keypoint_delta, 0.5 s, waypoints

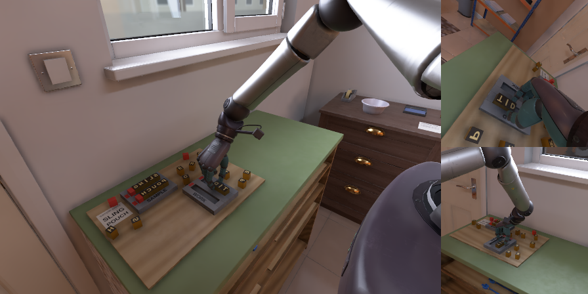R -22 458 532, 1 100 1, -69 1 -73, 11, tips 15 29 124, 16 64 125, 7 45 62, -10 43 56, -22 42 51. Base. Camera 1361, -1 52 85, 100 2 0

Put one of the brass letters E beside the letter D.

R495480503508500505493500495t500494500i500506500m500499506r500498505l500498505
